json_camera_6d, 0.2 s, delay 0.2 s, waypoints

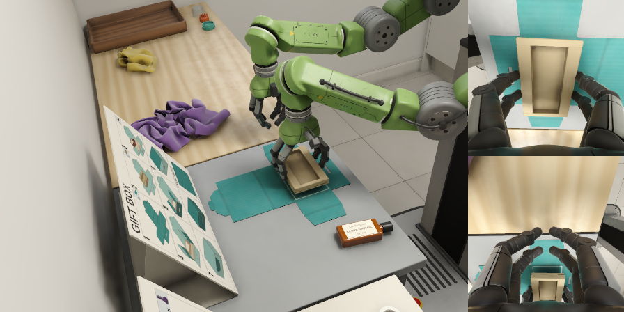R 103 -103 1223, 12 77 63, 94 -29 18, 10, tips 18 -13 146, 18 13 147, -18 13 147, -18 -13 147. L 168 22 1094, 13 77 62, -94 29 -17, 85, tips 18 53 148, 18 -48 147, -18 -48 147, -18 52 146. Base. Camera 769, -12 -77 -63
{"right": {"position": [0.103, -0.103, 1.223], "rotation": [-0.319, -0.573, 0.755, 0.941, -0.289, 0.178], "gripper": 0.010, "thumb": [0.018, -0.013, 0.146], "index": [0.018, 0.013, 0.147], "middle": [-0.018, 0.013, 0.147], "ring": [-0.018, -0.013, 0.147]}, "left": {"position": [0.168, 0.022, 1.094], "rotation": [0.311, 0.567, -0.763, -0.942, 0.293, -0.166], "gripper": 0.085, "thumb": [0.018, 0.053, 0.148], "index": [0.018, -0.048, 0.147], "middle": [-0.018, -0.048, 0.147], "ring": [-0.018, 0.052, 0.146]}, "base": [0.000, 0.000, 0.000]}

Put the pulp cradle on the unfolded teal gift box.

{"right": {"position": [0.102, -0.103, 1.223], "rotation": [-0.312, -0.575, 0.756, 0.944, -0.281, 0.176], "gripper": 0.010, "thumb": [0.018, -0.013, 0.146], "index": [0.018, 0.014, 0.147], "middle": [-0.018, 0.014, 0.147], "ring": [-0.018, -0.014, 0.147]}, "left": {"position": [0.168, 0.024, 1.095], "rotation": [0.312, 0.572, -0.759, -0.942, 0.292, -0.167], "gripper": 0.071, "thumb": [0.018, 0.045, 0.148], "index": [0.018, -0.032, 0.146], "middle": [-0.018, -0.032, 0.146], "ring": [-0.018, 0.031, 0.145]}, "base": [0.000, 0.000, 0.000]}
